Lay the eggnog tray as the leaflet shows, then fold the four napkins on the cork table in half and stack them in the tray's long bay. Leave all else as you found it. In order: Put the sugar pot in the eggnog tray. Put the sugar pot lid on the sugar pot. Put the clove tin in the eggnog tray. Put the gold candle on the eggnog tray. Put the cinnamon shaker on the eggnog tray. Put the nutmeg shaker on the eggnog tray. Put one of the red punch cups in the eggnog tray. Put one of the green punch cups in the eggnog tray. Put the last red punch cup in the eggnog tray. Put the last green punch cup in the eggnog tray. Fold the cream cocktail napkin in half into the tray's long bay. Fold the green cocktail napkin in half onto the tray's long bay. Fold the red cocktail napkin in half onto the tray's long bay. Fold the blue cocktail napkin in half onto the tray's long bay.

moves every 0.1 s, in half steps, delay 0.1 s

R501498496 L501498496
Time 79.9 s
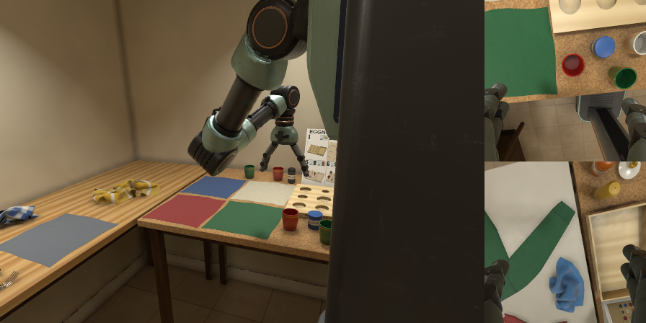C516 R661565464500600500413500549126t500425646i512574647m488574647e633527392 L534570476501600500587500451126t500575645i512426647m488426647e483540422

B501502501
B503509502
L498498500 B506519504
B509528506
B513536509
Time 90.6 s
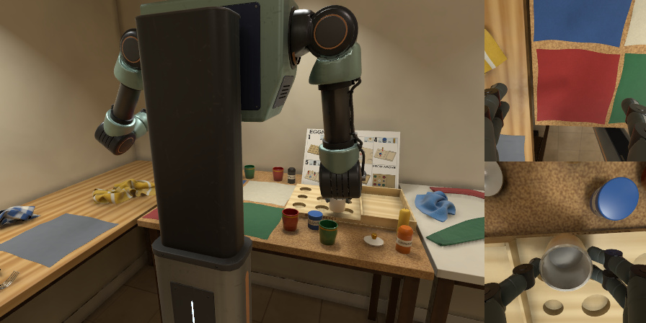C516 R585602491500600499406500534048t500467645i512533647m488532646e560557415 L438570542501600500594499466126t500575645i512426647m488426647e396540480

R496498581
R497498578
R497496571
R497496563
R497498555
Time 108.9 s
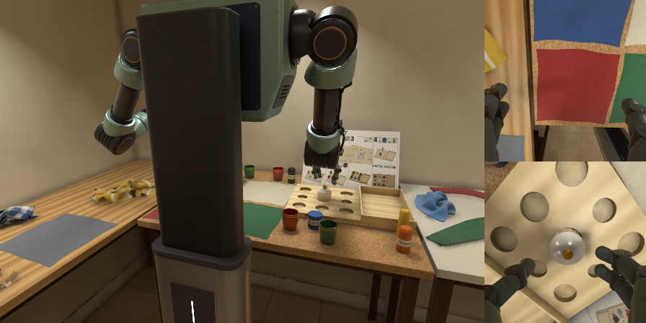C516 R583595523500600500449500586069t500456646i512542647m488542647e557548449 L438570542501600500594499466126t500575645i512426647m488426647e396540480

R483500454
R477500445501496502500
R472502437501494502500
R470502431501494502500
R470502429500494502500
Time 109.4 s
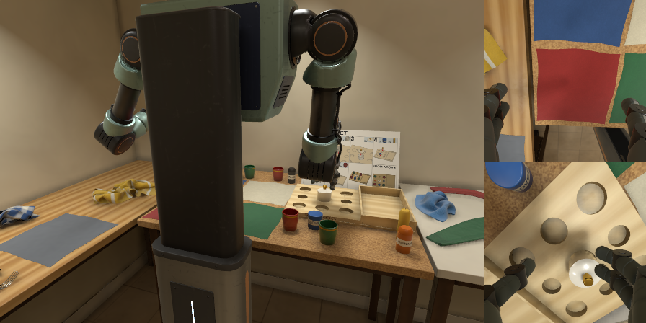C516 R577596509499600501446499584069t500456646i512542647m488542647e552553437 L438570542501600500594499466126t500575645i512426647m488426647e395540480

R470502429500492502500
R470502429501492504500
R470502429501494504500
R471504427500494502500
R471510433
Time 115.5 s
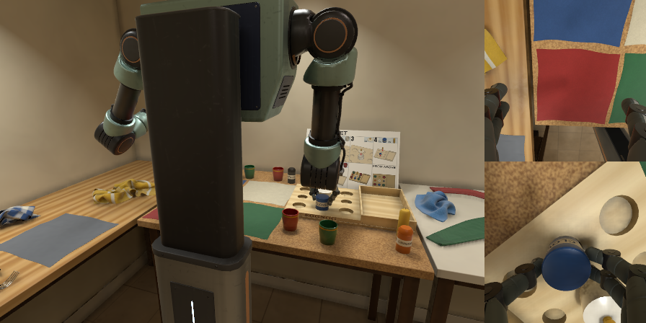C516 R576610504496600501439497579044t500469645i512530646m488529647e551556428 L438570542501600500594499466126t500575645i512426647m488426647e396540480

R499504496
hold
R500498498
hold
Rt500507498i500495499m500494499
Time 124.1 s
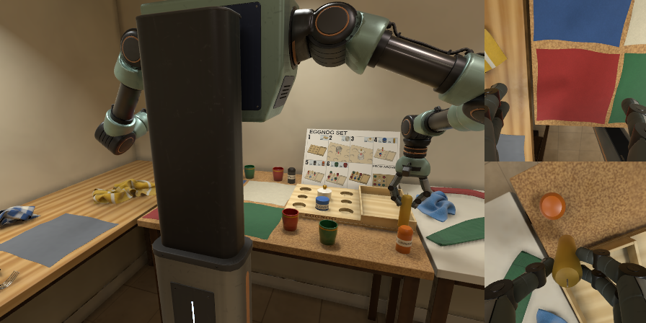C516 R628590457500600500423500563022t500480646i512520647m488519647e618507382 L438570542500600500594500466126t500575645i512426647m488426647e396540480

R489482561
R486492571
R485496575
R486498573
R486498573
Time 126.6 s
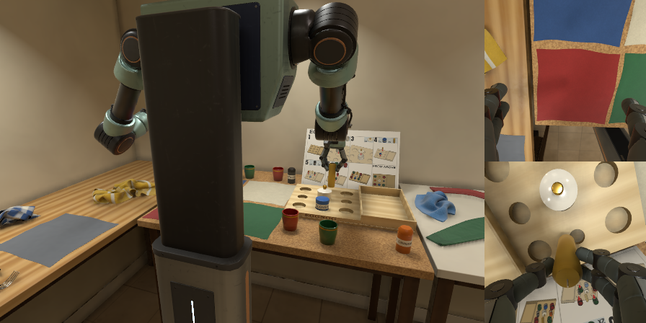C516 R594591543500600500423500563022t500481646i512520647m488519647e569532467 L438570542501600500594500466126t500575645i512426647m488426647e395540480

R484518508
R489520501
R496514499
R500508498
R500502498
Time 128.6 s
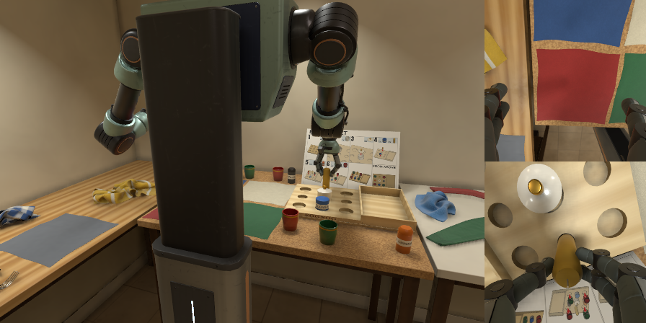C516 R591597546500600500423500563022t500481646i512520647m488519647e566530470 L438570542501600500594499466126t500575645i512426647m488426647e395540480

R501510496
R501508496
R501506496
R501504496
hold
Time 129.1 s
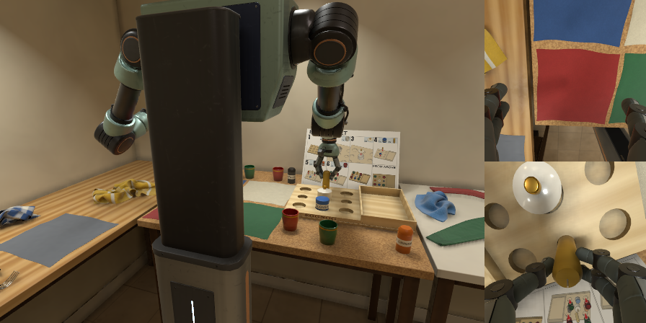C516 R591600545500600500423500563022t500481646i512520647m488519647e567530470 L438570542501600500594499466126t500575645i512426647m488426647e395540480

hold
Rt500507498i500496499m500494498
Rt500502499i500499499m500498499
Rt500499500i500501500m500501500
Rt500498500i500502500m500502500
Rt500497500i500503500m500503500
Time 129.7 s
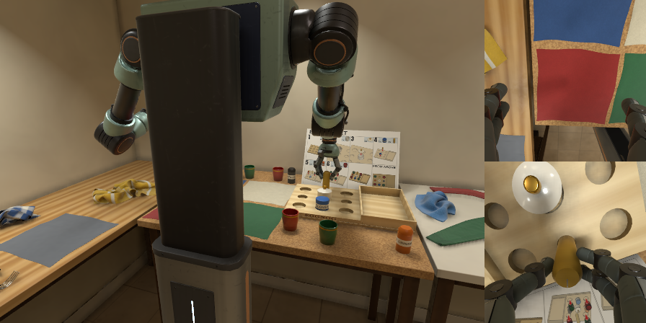C516 R591601545500600500423500563024t500479646i512521647m488520647e567530470 L438570542501600500594499466126t500575645i512426647m488426647e395540480

Rt500496500i500504500m500504500
Rt500490500i500509500m500509500
Ri500507500
Rt500494499m500506499
hold
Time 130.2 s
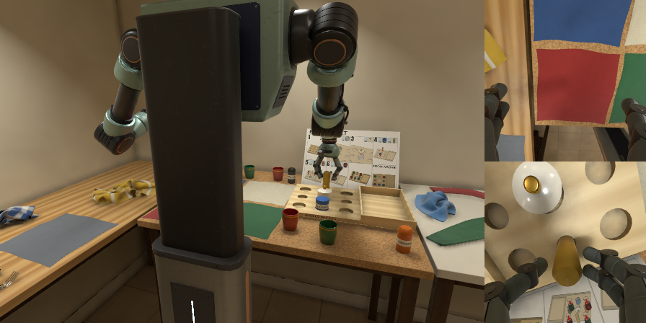C516 R591601545500600500423500563042t500470646i512529647m488529647e567530470 L438570542501600500594499466126t500575645i512426647m488426647e395540480

hold
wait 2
R499490498
R499480498
R501470496
R501464496
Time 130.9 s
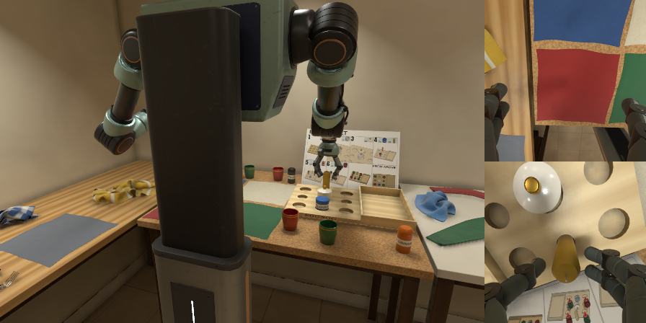C516 R591599546500600500423500563044t500469645i512530647m488530646e566530470 L438570542501600500594499466126t500575645i512426647m488426647e395540480

R501458496
R501458496
R500462498
R500468498
R500480498
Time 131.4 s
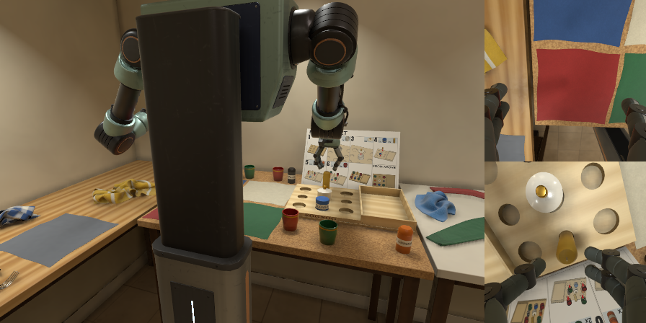C516 R591589545500600500423500563044t500469645i512530647m488530646e566531469 L438570542501600500594499466126t500575645i512426647m488426647e395540480

hold
hold
hold
R505500489t500491500i500509500m500509500
R512500478
R519500466
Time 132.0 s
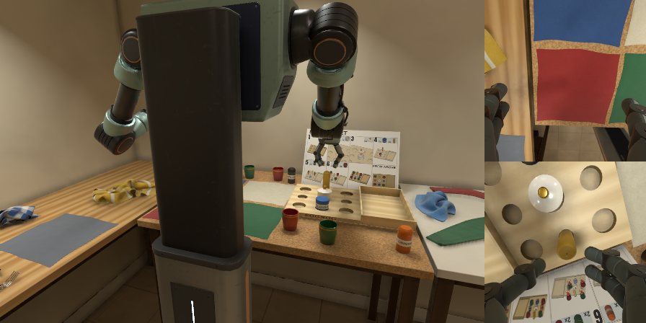C516 R591587545500600500423500563047t500468645i512531647m488532646e566531469 L438570542501600500594499466126t500575645i512426647m488426647e395540480

R523500456
R530500446
R536502437500498500500
R541502428500494500500
R542502422500490500500
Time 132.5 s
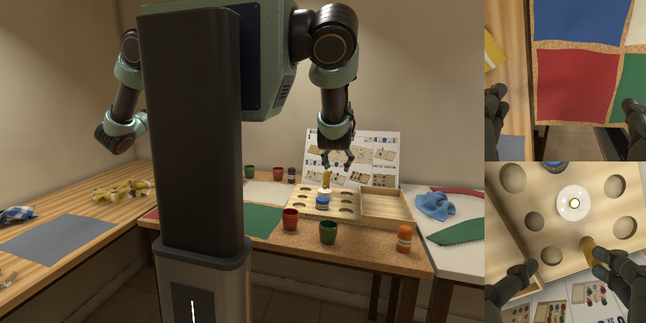C516 R598587533500600500422500563062t500460645i512539647m488539646e570539459 L438570542501600500594499466126t500575645i512426647m488426647e395540480

R543504420500488500500
R543506418500486500500
R541506418498484500500
R537508419498484500500
R533510418500484502500
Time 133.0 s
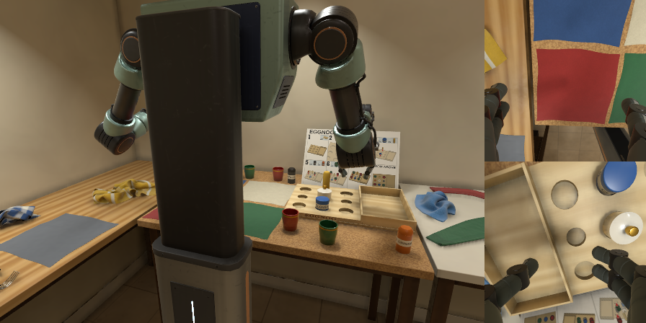C516 R610589512501600500415501553062t500460645i512539647m488539646e580546439 L438570542501600500594499466126t500575645i512426647m488426647e395540480

R529512417500486502500
R527514416500486500500
R525516416500486500500
R523518417500486500500
R521518417500488500500
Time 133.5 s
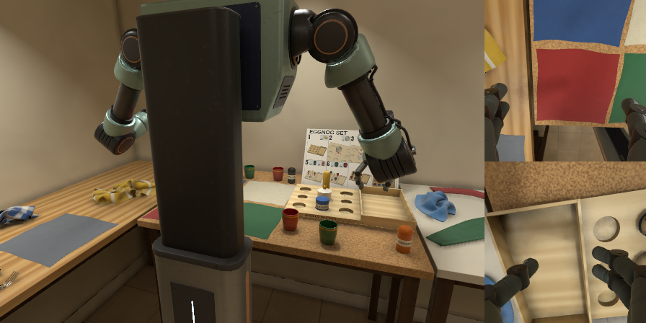C516 R618592489500600500409500541062t500460645i512539647m488539646e591546415 L438570542501600500594499466126t500575645i512426647m488426647e396540480

R519518414500490500500
R519518416500494500500
R519518416500496500500
R518518418
R514520421
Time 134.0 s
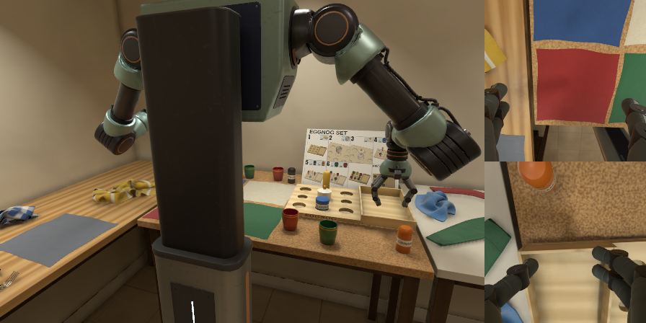C516 R623598467501600500406501533062t500460645i512539647m488539646e603532390 L438570542501600500594500466126t500575645i512426647m488426647e396540480

R504522427
R493522438
R487522445
R486522455
R487520462
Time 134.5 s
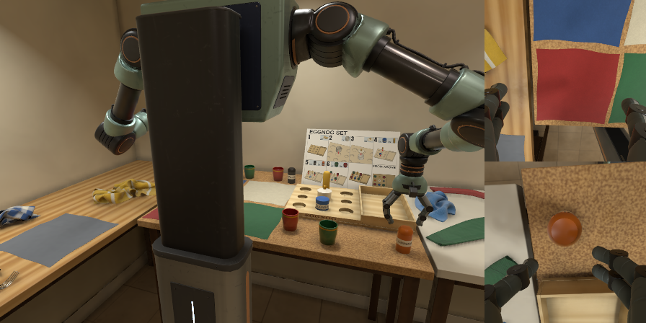C516 R624604449501600500406501533062t500460645i512539647m488539646e611514377 L438570542501600500594500466126t500575645i512426647m488426647e396540480

R491520471
R493520478
R494514484
R494510490
R497504495
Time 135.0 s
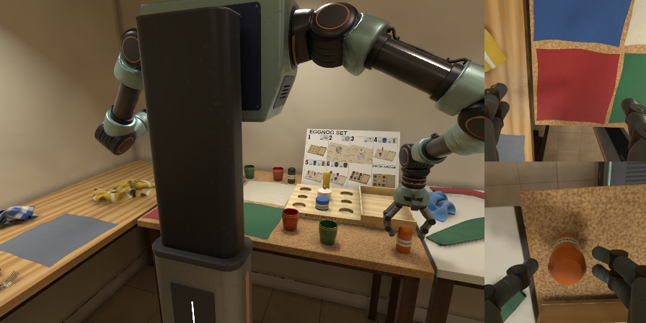C516 R621610442500600500406500533062t500460645i512539647m488539646e610512373 L438570542501600500594500466126t500575645i512426647m488426647e396540480

hold
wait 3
R498498500
hold
hold
R498498500
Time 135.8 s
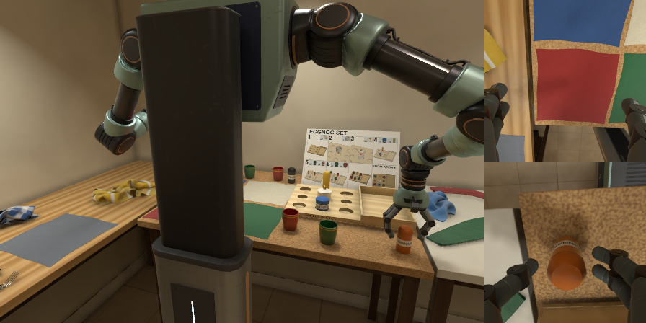C516 R621611441501600500406501533062t500460645i512539647m488539646e610513373 L438570542501600500594500466126t500575645i512426647m488426647e396540480

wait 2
Rt500505500i500495500m500495500
hold
Rt500505500i500495500m500495500
Rt500505500i500495500m500495500
Rt500505500i500495500m500495500
Rt500505500i500495500m500495500
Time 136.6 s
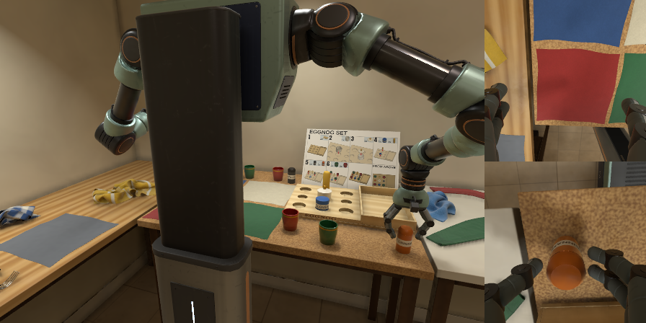C516 R621611441501600500406501533050t500466645i512533647m488533646e610513373 L438570542501600500594500466126t500575645i512426647m488426647e396540480

Rt500505500i500495500m500495500
Rt500505500i500495500m500495500
Rt500504500i500495500m500495500
Rt500505500i500495500m500495500
Rt500504500i500495500m500495500
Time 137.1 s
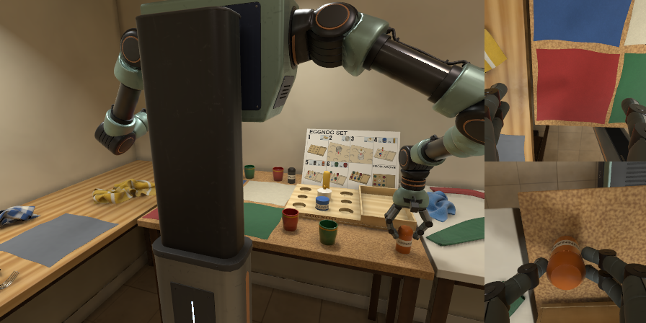C516 R621611441501600500406501533036t500473645i512526647m488526646e610513373 L438570542501600500594500466126t500575645i512426647m488426647e396540480

Rt500499500i500499500m500495500
Rt500502499i500498499m500499499
Rt500506498i500495498m500497499
Rt500510498i500494498m500496499
Rt500507498i500495499m500497499
Rm500496499
hold
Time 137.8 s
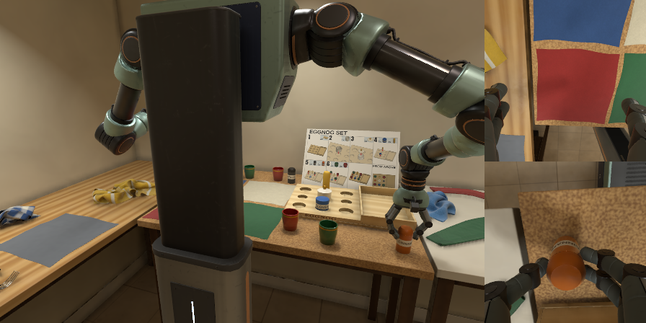C516 R621611441501600500406501533033t500474645i512525647m488524646e610513373 L438570542501600500594500466126t500575645i512426647m488426647e396540480

hold
R498488501t500506499i500494499
R495478505m500495499
R489466510t500507499
R483456516t500507498
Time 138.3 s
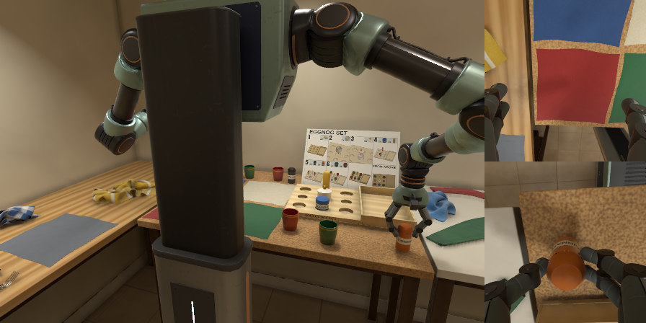C516 R620609442501600500406501533033t500474645i512525647m488524646e611510374 L438570542501600500594500466126t500575645i512426647m488426647e396540480

R469450525t500508498i500493498m500495499
R453454531m500494499
R437464538t500508498
R428474540
R426480541
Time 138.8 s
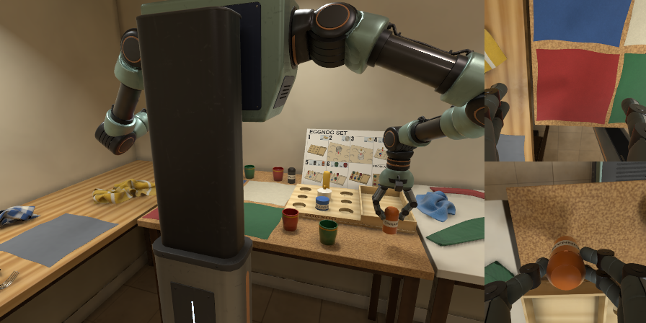C516 R611598450501600500406501533033t500474645i512524647m488524647e613510376 L438570542500600500594500466126t500575645i512426647m488426647e396540480

R431480538
R440484534
R445486531
R452488525
R460488521
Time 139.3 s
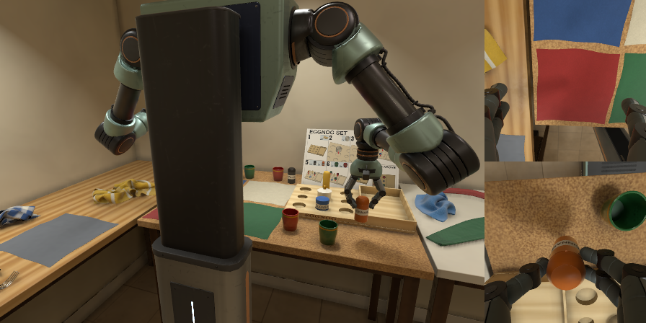C516 R593593460501600500406501533033t500474645i512524647m488524647e590539381 L438570542500600500594500466126t500575645i512426647m488426647e396540480

R467490518
R472492514
R479494509
R486496505
R493498502
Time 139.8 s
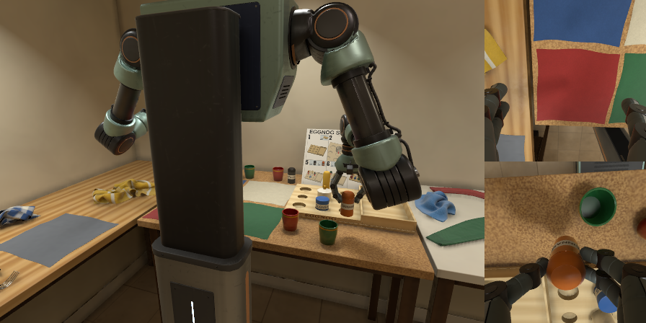C516 R585591465501600500406501533033t500474645i512524647m488524647e574550388 L438570542501600500594500466126t500575645i512426647m488426647e396540480

hold
hold
hold
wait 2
R501500496
hold
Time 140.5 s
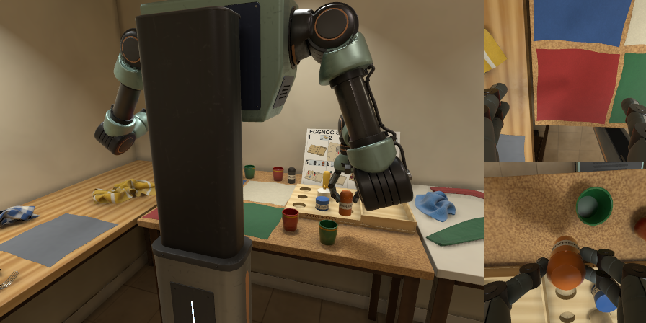C516 R584591465501600500406501533033t500474645i512524647m488524647e572551389 L438570542501600500594500466126t500575645i512426647m488426647e396540480

R500498498
hold
hold
B503501504
B513507514
B527515529
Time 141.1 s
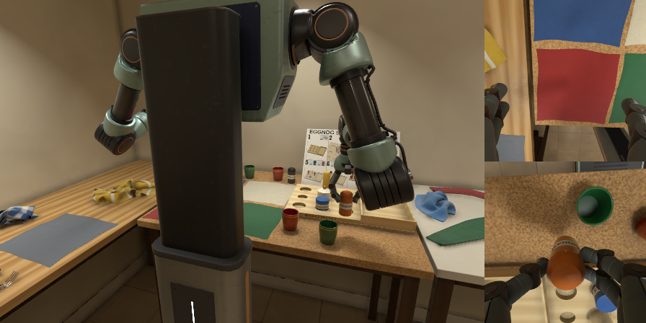C516 R584591466501600500406501533033t500474645i512524647m488524647e572550389 L437570542501600500594500466126t500575645i512426647m488426647e396540480

B538523541
B545528549
B548530552
B545527549
B536522540
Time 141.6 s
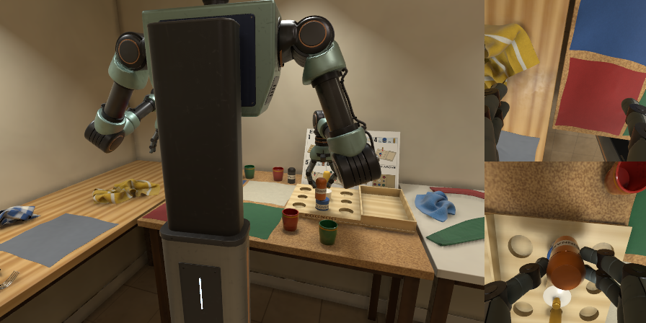C516 R570592504500600500402500518033t500474645i512524647m488524647e570551426 L413570556500600500598500481126t500575645i512426647m488426647e381540489

B525516529
B510507513
hold
hold
hold
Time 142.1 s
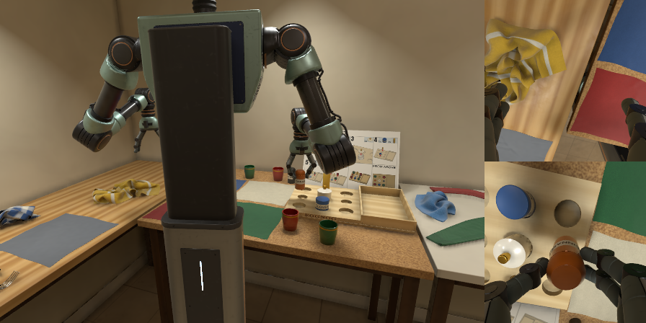C516 R558591523501600500400501509033t500474645i512524647m488524647e566550445 L397570562501600500599499490126t500575645i512426647m488426647e372540491

hold
hold
hold
hold
hold
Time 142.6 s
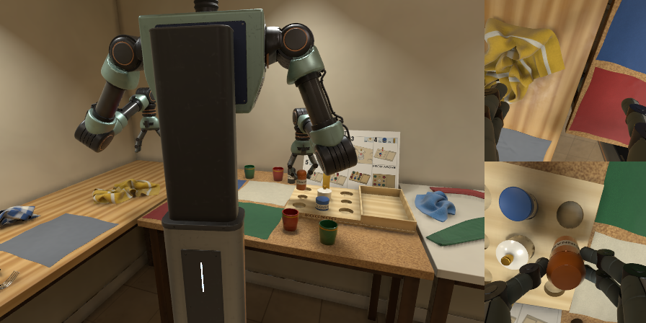C516 R559591523501600500400501509033t500474645i512524647m488524647e566550446 L398570562501600500599499490126t500575645i512426647m488426647e373540492

hold
R505502505
R508508516
R512514528
R515520533
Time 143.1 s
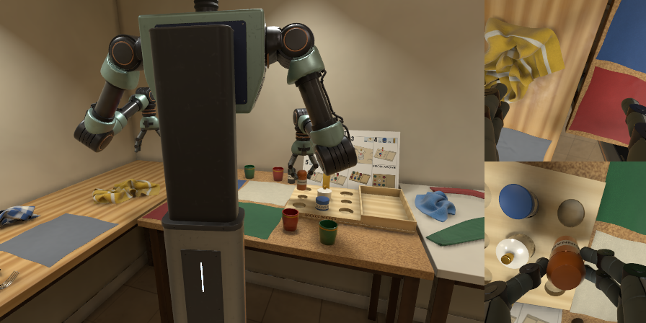C516 R560592524501600500400501509033t500474645i512524647m488524647e566551447 L398570561500600500599500490126t500575645i512426647m488426647e373540492

R516526529
R513528522
R507528512
R503524505
R502518500
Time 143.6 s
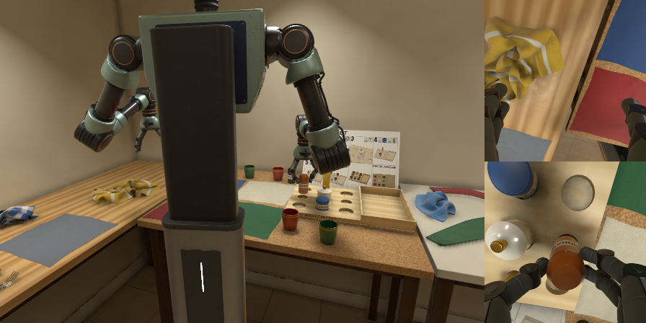C516 R563600532500600500400500509033t500474645i512524647m488524647e564552453 L398570562501600500599500490126t500575645i512426647m488426647e373540492

R502512499
R500506498
hold
hold
R500498498
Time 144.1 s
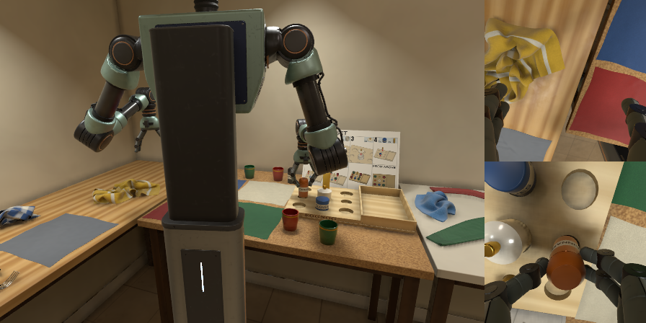C516 R563603532501600500400501509033t500474645i512524647m488524647e563553453 L398570562501600500599500490126t500575645i512426647m488426647e373540492

hold
R500500500
R498504501
R498506501
R498508500
R500510498
R500512498
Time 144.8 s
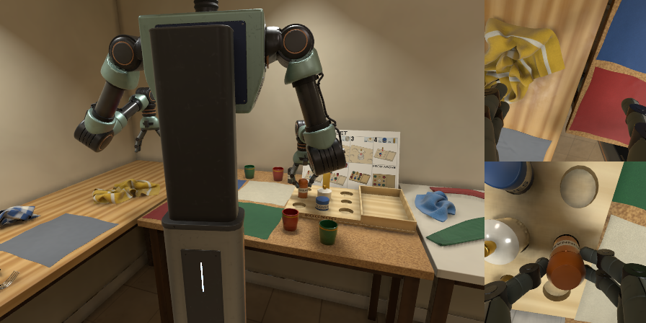C516 R563605533501600500400501509033t500474645i512524647m488524647e561553453 L398570562501600500599500490126t500575645i512426647m488426647e373540492

R500510498
R500508498
R500506498
hold
hold
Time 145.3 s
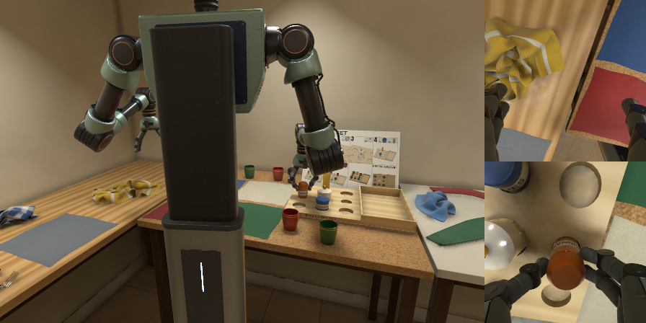C516 R563608533501600500400501509033t500474645i512524647m488524647e560554453 L398570562501600500599500490126t500575645i512426647m488426647e373540492

Rt500506498i500496499m500495498
Rt500502500i500498500m500498500
Rt500499500i500501500m500501500
Rt500498500i500502500m500502500
Rt500497500i500504500m500504500
Rt500496500i500504500m500505500
Rt500491500i500510500m500510500
Ri500508500
hold
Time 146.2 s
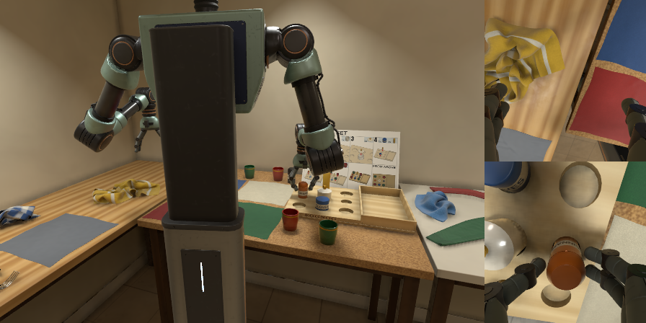C516 R563608533501600500400501509048t500467646i512532647m488531647e560554453 L398570562501600500599500490126t500575645i512426647m488426647e373540492

hold
hold
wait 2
R500492498
R500484498
R500474498
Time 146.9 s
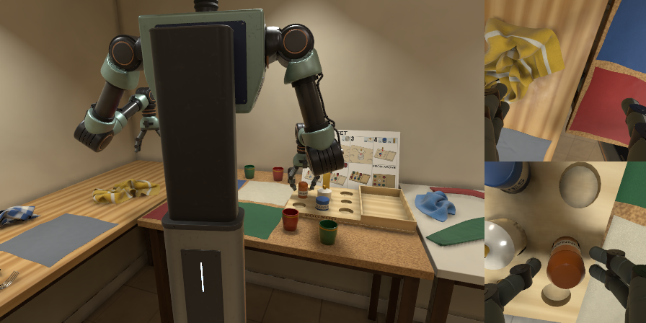C516 R563607533501600500400501509055t500463646i512536647m488536647e560554453 L398570562501600500599499490126t500575645i512426647m488426647e373540492

R500468498
R500466498
R500464498
R500468498
R500474498
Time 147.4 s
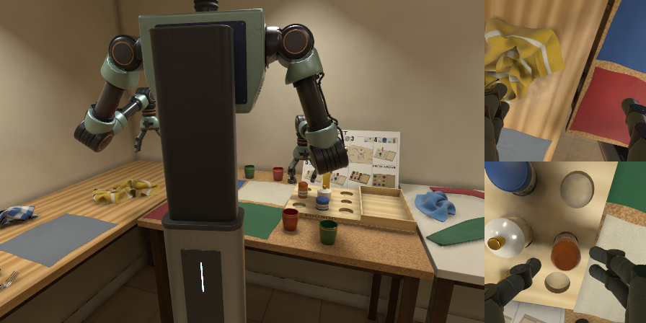C516 R563598533501600500400501509055t500463646i512536647m488536647e563553454 L398570562501600500599500490126t500575645i512426647m488426647e373540492

R500484498
hold
hold
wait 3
R498498500
hold
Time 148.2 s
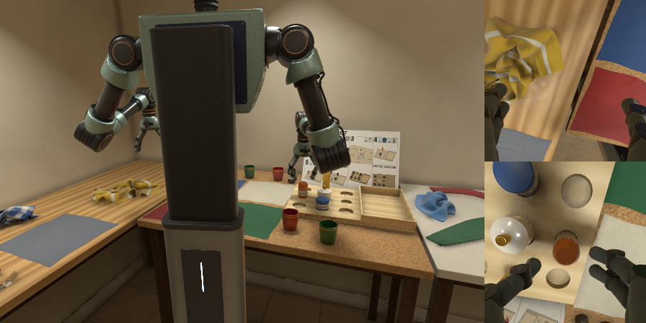C516 R563596533501600500400501509055t500463646i512536647m488536647e565552454 L398570562501600500599500490126t500575645i512426647m488426647e373540492

hold
hold
R500498508500504500500t500497500i500503500m500504500
R498498518500510500500
R497498528500514500500t500497500i500503500m500503500
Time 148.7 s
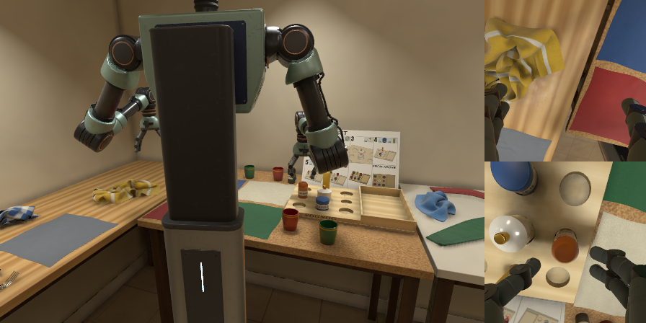C516 R562596534501600500401501511058t500462646i512537647m488537647e564553455 L398570561501600500599500490126t500575645i512426647m488426647e373540492

R497498530500518500500
R497496530500522500500
R499496531500524500500
R496496532502526500500
R496498532500526500500
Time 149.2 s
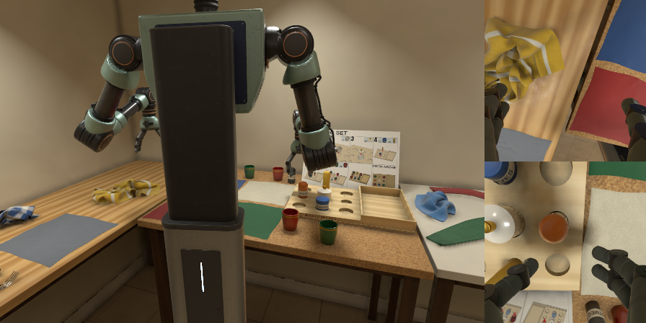C516 R561595543500600500405500530062t500460646i512539647m488539647e559555465 L398570562501600500599499490126t500575645i512426647m488426647e373540492

R496498532500528500500
R496496532500530500500
R497496530500530498500
R497498530502532499500
R499498531502532500500
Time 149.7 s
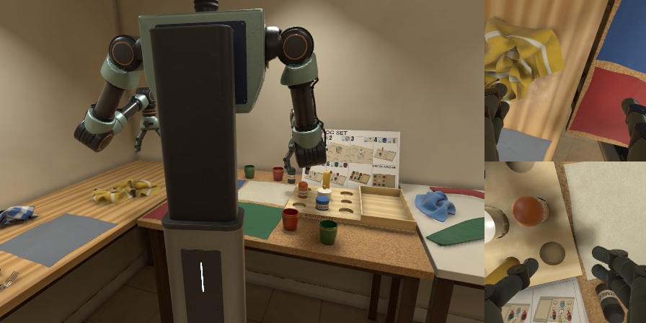C516 R560595552501600499417501555062t500460646i512539647m488539647e555555474 L398570562501600500599500490126t500575645i512426647m488426647e372540492

R498496532500532500500
R498496532500532500500
R497498530500534500500
R497498530502534500500
R498496532502534500500
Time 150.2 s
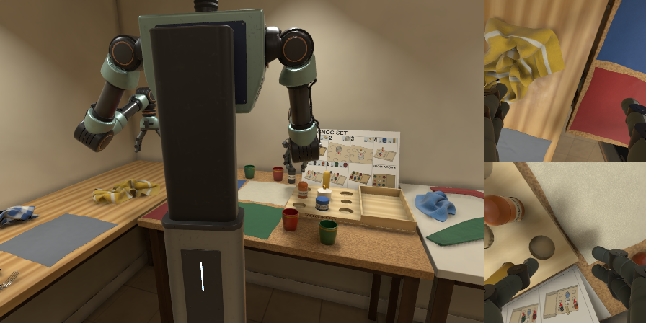C516 R559595561500600499438501578062t500460646i512539647m488539647e552554483 L398570562501600500599500490126t500575645i512426647m488426647e372540492

R500498531500532500500
R500498531500532500500
R499498531500530500500
R500498533500530500500
R500498531502528500500
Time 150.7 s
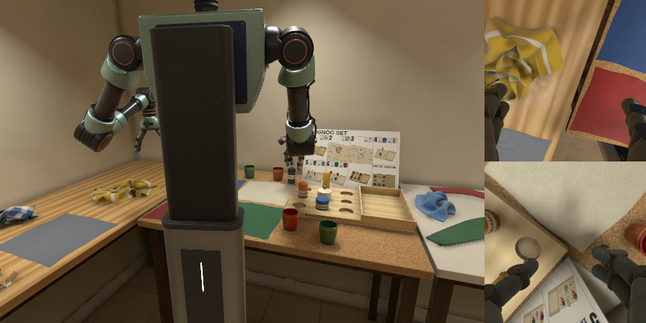C516 R559595570500600499464501593062t500460646i512539647m488539647e550551492 L398570562501600500599500490126t500575645i512426647m488426647e372540492

R502498532502526499500
R502498532500526498500
R502500532500524500500
R502500532502522500500
R503500530502520500500
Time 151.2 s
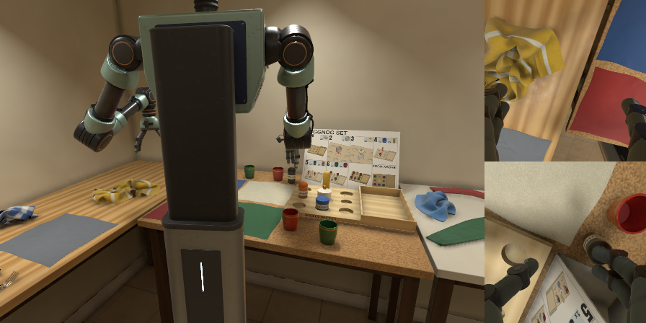C516 R559595580500600499488501599062t500460646i512539647m488539647e549547501 L398570562501600500599499490126t500575645i512426647m488426647e372540492

R503500530500516500500
R504500532500512500500
R502502532
R503504530
R502510523
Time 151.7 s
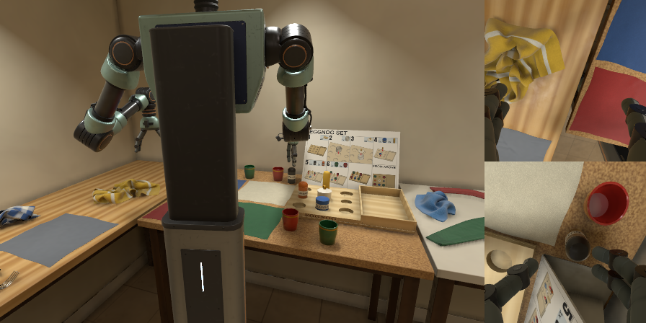C516 R560596589500600499499501600062t500460646i512539647m488539647e549542510 L398570562501600500599499490126t500575645i512426647m488426647e372540492

R504516517
R502516507
R502512500
hold
hold
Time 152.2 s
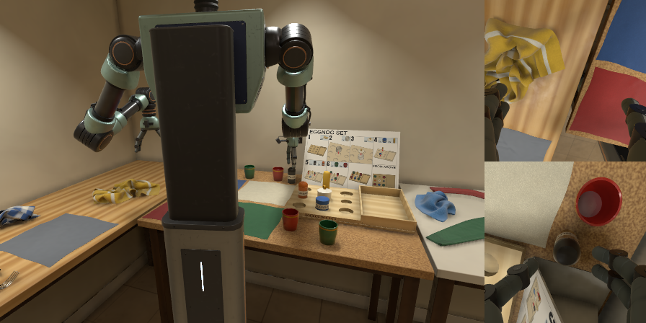C516 R560600592500600499499501600062t500460646i512539647m488539647e549538514 L398570562501600500599499490126t500575645i512426647m488426647e372540492

hold
R500508498
R500520498
R500528500
R500532500
